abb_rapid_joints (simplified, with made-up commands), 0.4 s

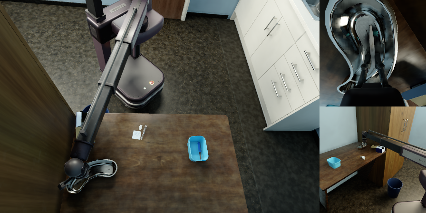R joints 59 272 270 0 -90 -149, 580 -874 792, -1 0 -100, -100 0 1, 8. Torso joints 487. Camera 857 -799 1818, -24 41 -88, 73 68 12
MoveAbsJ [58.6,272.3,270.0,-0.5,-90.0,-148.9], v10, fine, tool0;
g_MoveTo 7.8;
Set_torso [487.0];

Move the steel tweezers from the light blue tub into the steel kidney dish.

g_MoveTo 17.9;
Set_torso [487.9];
